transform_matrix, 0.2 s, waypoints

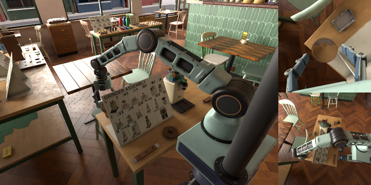R 641 215 116, -1 -1 -100, -50 -86 1, 112. Base. Camera -136 486 734, 68 -46 -57, -58 -82 -3
matrix: 0.865 -0.502 -0.010 0.641 -0.502 -0.865 -0.006 0.215 -0.006 0.010 -1.000 0.116; gripper: 0.112
base: 0.000 0.000 0.000

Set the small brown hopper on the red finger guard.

matrix: 0.865 -0.502 -0.007 0.640 -0.502 -0.865 -0.013 0.214 0.001 0.015 -1.000 0.101
base: 0.000 -0.001 0.001
